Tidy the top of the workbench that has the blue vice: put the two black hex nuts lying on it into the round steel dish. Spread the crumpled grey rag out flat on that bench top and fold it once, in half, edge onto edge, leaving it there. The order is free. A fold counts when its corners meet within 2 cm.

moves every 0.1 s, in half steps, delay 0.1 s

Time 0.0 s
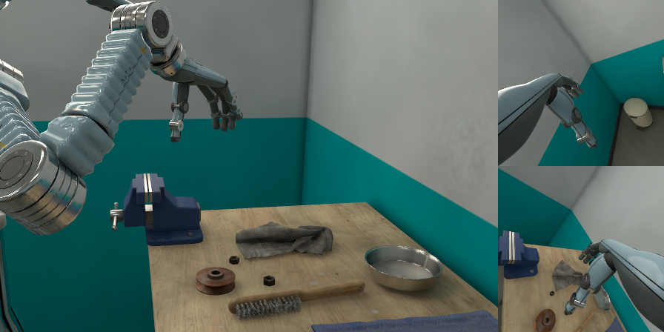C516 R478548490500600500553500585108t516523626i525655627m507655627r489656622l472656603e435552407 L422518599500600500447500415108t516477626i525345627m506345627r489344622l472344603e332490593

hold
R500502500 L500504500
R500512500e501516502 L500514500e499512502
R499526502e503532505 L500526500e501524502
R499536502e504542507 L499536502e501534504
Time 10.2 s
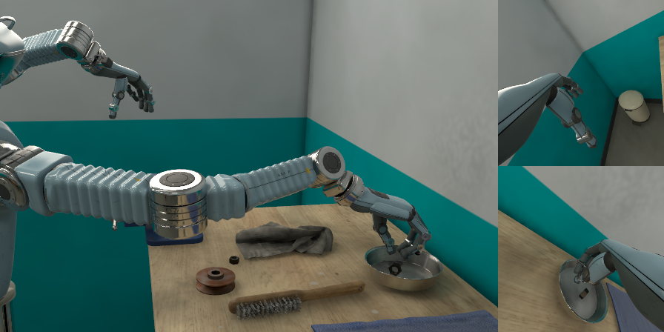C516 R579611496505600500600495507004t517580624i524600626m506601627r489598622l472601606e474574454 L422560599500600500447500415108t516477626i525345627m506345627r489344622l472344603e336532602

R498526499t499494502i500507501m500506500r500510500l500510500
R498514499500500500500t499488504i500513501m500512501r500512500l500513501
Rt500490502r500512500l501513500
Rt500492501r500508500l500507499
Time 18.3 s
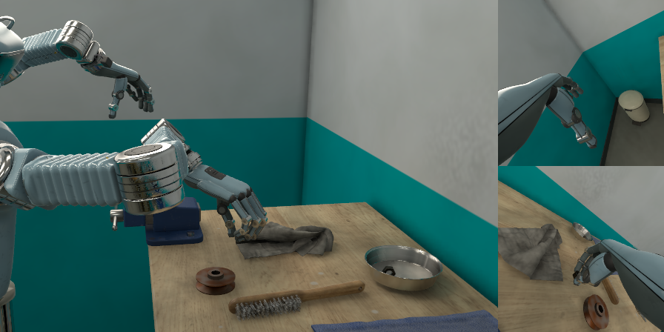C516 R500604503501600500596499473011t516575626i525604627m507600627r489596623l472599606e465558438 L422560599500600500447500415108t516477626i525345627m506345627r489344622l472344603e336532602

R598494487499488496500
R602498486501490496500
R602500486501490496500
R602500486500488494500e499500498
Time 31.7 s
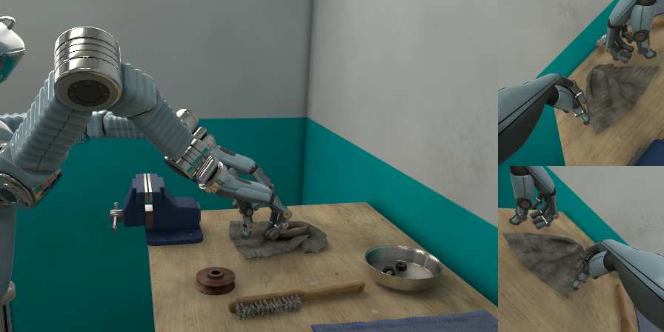C516 R507608511500600500592500540033t516564627i525614627m507614627r489614623l472617606e443518442 L501608555500600500400500507033t516436627i525387627m506386627r489385622l472382606e389566572

R500508500 L498508499
R499518502500502500500 L496518499500502500500
R501528504 L497530497500504500500
R501536504500502500500 L495536496500504500500
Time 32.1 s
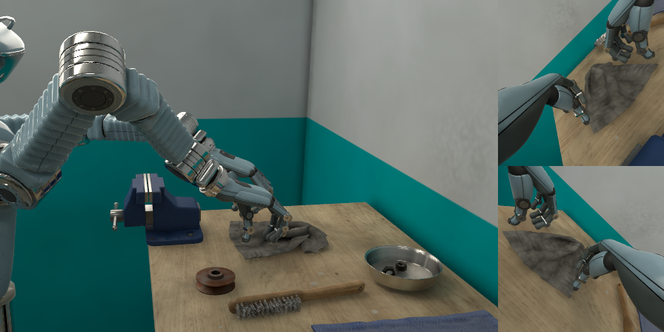C516 R508611511500600500592500539033t516564627i525614627m507614627r489614623l472617606e444520442 L501611555501600500400501507033t516436627i525387627m506386627r489385622l472382606e389567573

R501534502 L495534496
R499528502 L499526498
R498520501 L498522499
R498516499 L498518499
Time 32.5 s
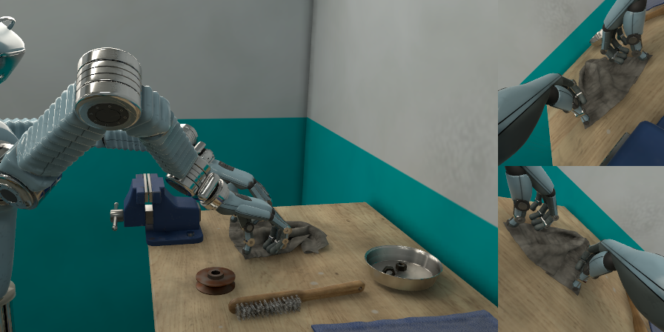C516 R508618512500600500592500539033t516564627i525614627m507614627r489614623l472617606e450525442 L500618554501600500400501509033t516436627i525387627m506386627r489385622l472382606e389571573

R498510499 L498510499
hold
hold
Rt500504499i500495500m500495500r500495500l500495500 Lt500495500i500505500m500505500r500505500l500505500
hold
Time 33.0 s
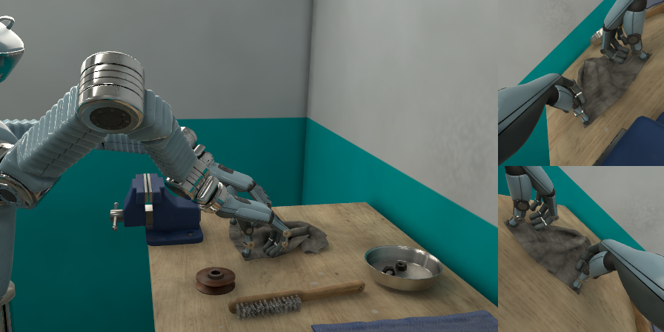C516 R508619512500600501592500538032t516565627i525614627m507614627r489614623l472617606e451526442 L500619554501600500400501509033t516436627i525387627m506386627r489386622l472383606e389572573

Rt500505501m500495500r500495500l500495500 Lr500505500l500505500
Rt500505500i500495500m500495500r500495500l500495500 Lt500495501i500504501m500505501r500505500l500505500
Rt500504500m500495501r500495500l500495500 Lt500494499i500504500m500505500r500505500l500505500
Rt500504499i500496500m500495500r500495500l500495500 Li500504500m500505500r500505500l500505500
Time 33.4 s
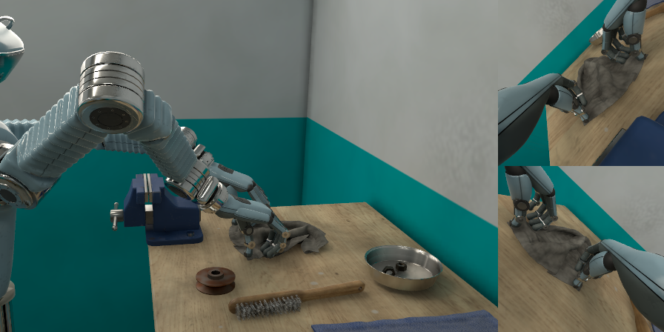C516 R508619512500600500592500538021t516570627i525608627m507607627r489607623l472610606e451526442 L500619554501600500400501509021t516430627i525392627m506392627r489392623l472390606e389572573

Ri500496500m500495500r500495500l501495500 Li500505500m500505500r500505500l500505500
Ri500496501m500495500r500495500l501495500 Lm500505500r500505500l500505500
Ri500496500m500495500r500495500l500495500 Li500504501r500505500l500505500
R502506501t500495501i500496500m500495500r500495500l500495500 Lt500496499i500504500m500505500r500505500l500505500
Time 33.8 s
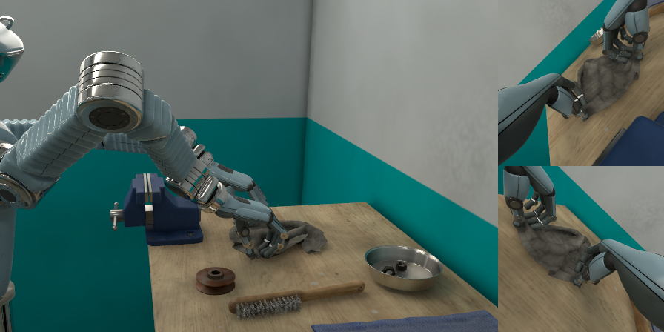C516 R508619512500600500592500538011t516575626i525603627m507601627r489601623l473604606e451526442 L500619554501600500400501509011t516425626i525397627m506399627r489399623l472396606e389572573

Rt500496502i500495500m500495500r500495500l500495500 Li500504500m500505500r500505500l501505500
Rm500495500r500495500l500495500 Li500505500r500505500l501505500
Ri500496500m500495500r500495500l500495500 Lt501496500i500504500m500505500r500505500l500505500
Ri500496500m500495500r500495500l500495500 Li500504500m500505500r500505500l500505500
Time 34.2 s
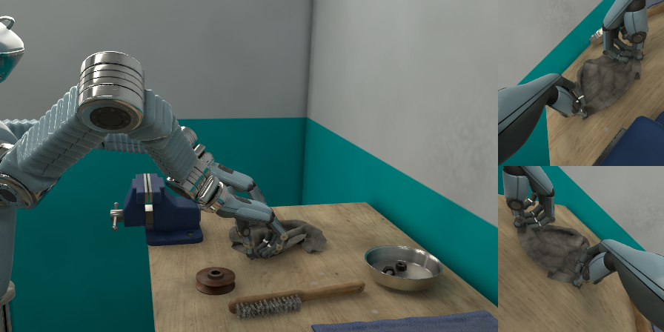C516 R508619512500600500592500538006t516573628i525597627m507594627r489594623l472597606e451526442 L500619554501600500400501509001t516422626i525403627m506404627r489405623l473403606e389572573

Ri500496500m500495500r500496500 Lt500499500i500504500r500505500l500504500
Ri500496500 Lt500494498i500504500m500505500r500503500l500503500
Ri500496500 Lt500498500i500505501
Rt500504499i500499500 Li500503500m500500499
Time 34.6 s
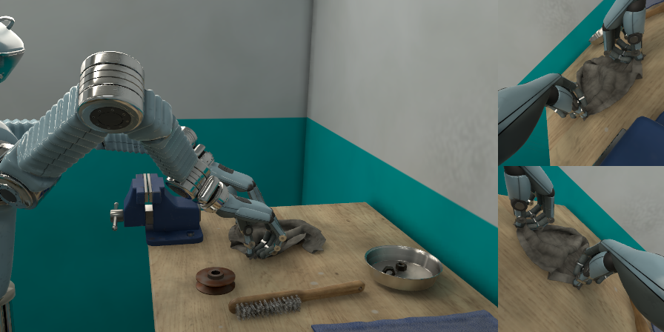C516 R508619512500600500592500538003t516572628i525593627m507590627r489590623l472593607e451526442 L500619554501600500400501509000t516421626i525406627m507407628r489410622l472407606e389572573

Rt500513496i499498499m500498499 Lt501493498i499503499m500502499
Rt501519494i499496498m499496499 Lt501486495i498505498m500505498
Rt502521492i498492497m499495498 Lt502483493i498508497m499507498
Rt502519492i498491497 Lm499507498
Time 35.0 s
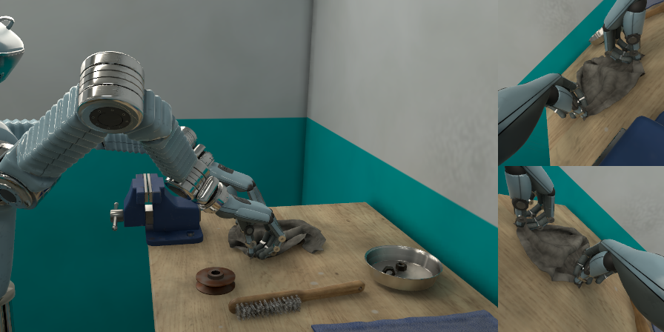C516 R508619512500600500592500538000t516579626i525592627m506591627r489590623l472593607e451526442 L500619554501600500400501509000t515421626i525407627m507406627r489410622l472407606e389572573

Rt501518493 Lt502484493i498509497
hold
hold
hold
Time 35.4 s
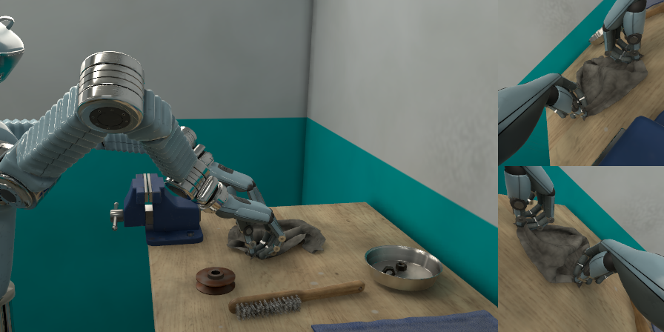C516 R508619512500600500592500538000t516580626i524592627m506592627r489590623l472593607e451526442 L500619554501600500400501509000t515420626i525408627m506406627r489410622l472407606e389572573

hold
R500492500500502500500 L501494502
R501476498 L501480504
R502454494500498500500 L499454504
R505438489500494500500 L493436502
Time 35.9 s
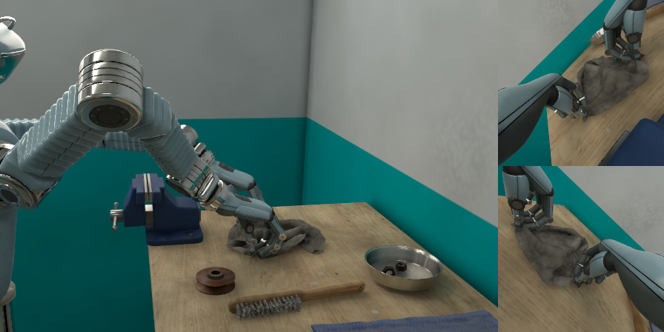C516 R508616512500600500593500538000t516580626i524592627m506592627r489590623l472593607e447523442 L500616555500600500400500509000t515420626i525408627m506406627r489410622l472407606e388570574

R517438484500486500500 L487436496501500498500
R529448479500476500500 L484448489499500498500
R533460479500472500500 L484462485499498498500
R533472479500474500500 L482474482499498498500
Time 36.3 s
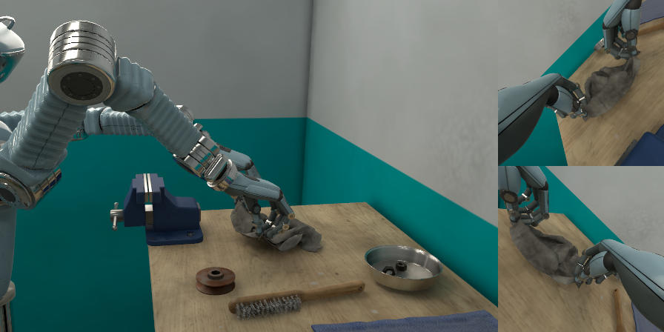C516 R513604508500600500587500550000t516580626i524592627m506592627r489590623l472593606e438513446 L498604553502600500400502508000t515420626i525408627m506406627r489410622l472407606e386563577

R532482482501474498500 L482484484501498498500
R527488485501476498500e510498515 L483488487501498498500
R520492487500482500500e510502509 L489492488
R513494491500490500500 L492494491
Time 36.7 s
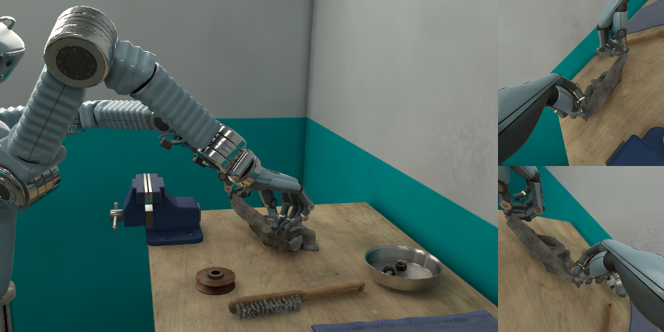C516 R519600505500600500577500564000t516580626i524592627m506592627r489590623l472593606e439511450 L494600550504600500400504507000t515420626i525408627m506406627r489410622l472407606e384561580

R506496495500496500500
hold
hold
R500500500
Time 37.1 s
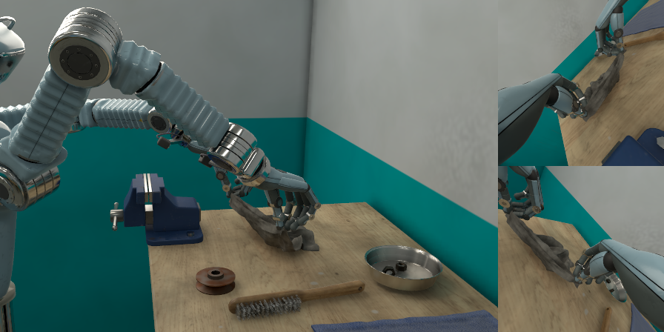C516 R521599503500600500573500568000t516581626i524592627m506592627r489590623l472593606e440511451 L494600549504600500400504507000t515420626i525408627m506406627r489410622l472407606e384561580

hold
hold
R501494498500496500500 L497494497499500498500
R502486494500492500500 L495486490499500496500
R505474489501486498500e497500495 L491476481500500494500
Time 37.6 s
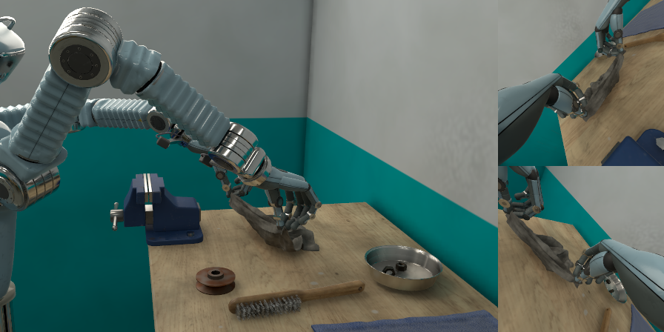C516 R521598503500600500571500570000t516581626i524592627m506592627r489590623l472593606e440510452 L493598548505600499400505507000t515420626i525408627m506406627r489410622l472407606e384560581

R509464484501480498500e498502491 L488464471500498492500
R511452476500474500500e502502499 L485452460499498489500
R513442470499470502500 L483442451500498487500
R515436471500470500500 L480436446500498487500
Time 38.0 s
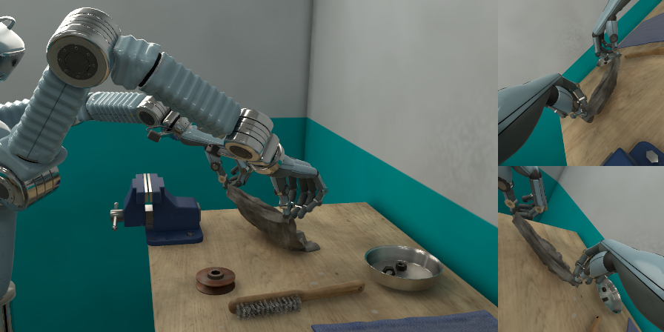C516 R523590499500600500559500580000t516581626i524592627m506592627r489590623l472593606e440511451 L491590541512599499401512505000t515420626i525408627m506406627r489410622l472407606e382557581

R515432469500474500500 L480430442500498487500
R516430467500480500500 L480430440499500489500
R515428469500486500500 L483430439498500491500
R513428470498492499500 L483430439500500494500
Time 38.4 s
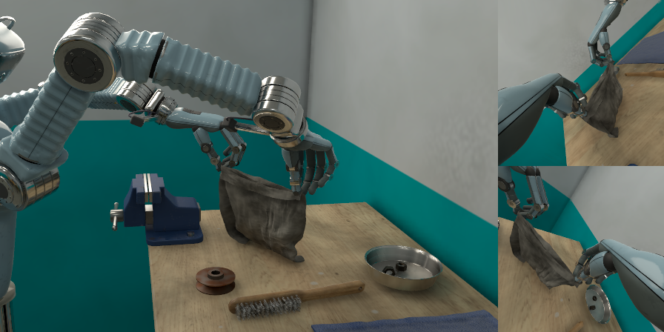C516 R527575492500600500544500590000t516581626i524592627m506592627r489590623l472593606e442512451 L488575528521598499402521504000t515420626i525407627m506406627r489410622l472407606e382549579

R513430470 L483430437499500496500
R512436474500502500500 L486436442
R511444478500504500500 L489444451501502498500
R509456484500504500500 L490458462501502498500
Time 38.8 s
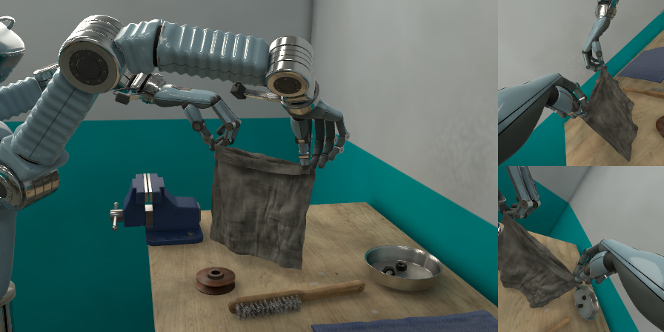C516 R530560486500600500543500590000t516581626i524592627m506592627r489590623l472593606e444513452 L485560515524597499403524504000t515420626i525407627m506406627r489410622l472407606e384540572

R507468492 L493470475
R504482495 L495484488
L497494497
hold
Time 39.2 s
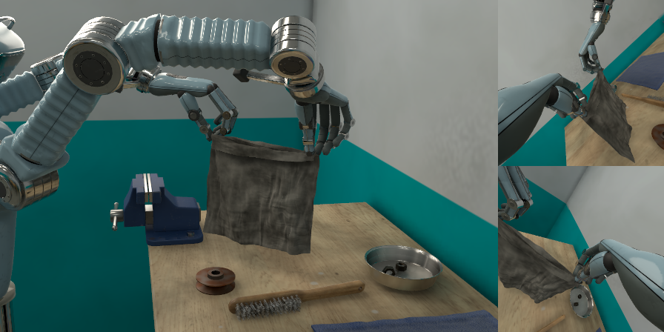C516 R531554484499600500544501590000t516581626i524592627m506592627r489590623l472593606e445514453 L484555510525597499403525504000t515420626i525407627m506406627r489410622l472407606e385535567

R499500502501502498500
hold
hold
R502498501
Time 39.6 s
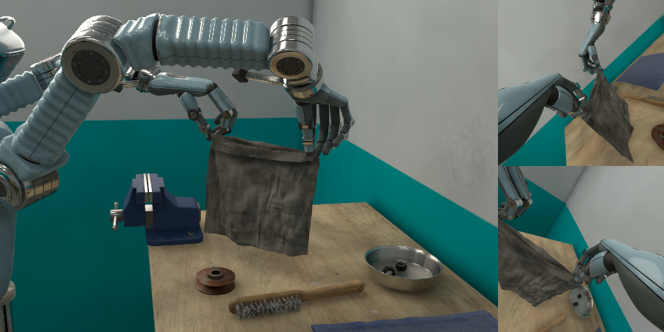C516 R531555484500600500545500589000t516581626i524592627m506592627r489590623l472593606e444513453 L484555510525597499403525504000t515420626i525407627m506406627r489410622l472407606e385535567

hold
hold
hold
hold
